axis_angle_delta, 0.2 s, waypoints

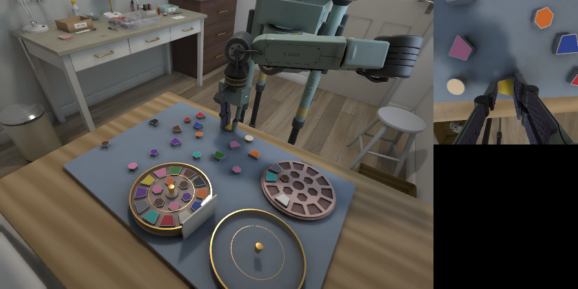R 497 -46 816, 0 0 -100, -20 -98 0, 25. Base. Camera 1068 176 1257, -68 -32 -66, -47 88 7

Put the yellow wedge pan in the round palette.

position: 0.0 0.0 1.3; rotation: -0.98 -0.06 -0.17 0.1; gripper: 1.9
base: 0.0 0.0 0.0
